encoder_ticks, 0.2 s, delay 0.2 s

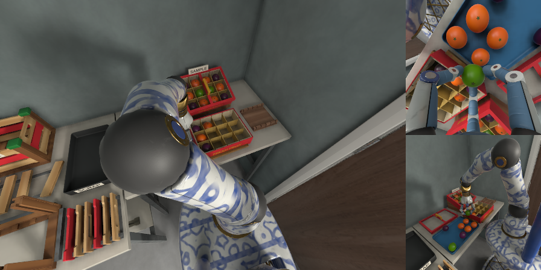R joints -85 30 -82 123 36 57 -35, 394 109 109, 0 0 -100, 95 32 0, 40, tips 0 -29 146, 25 14 146, -24 14 146. Torso joints 479. Base. Head -16 56. Camera 9 132 672, 54 -15 -83, -27 -96 0
1078,2388,1119,3451,2455,2702,1649,40,0,-29,146,25,14,146,-24,14,146,479,0,0,2048,1867,2686

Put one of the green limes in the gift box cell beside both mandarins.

1262,2354,1144,3459,2417,2679,1493,26,0,-22,143,16,8,143,-15,9,143,480,0,0,2048,1867,2686
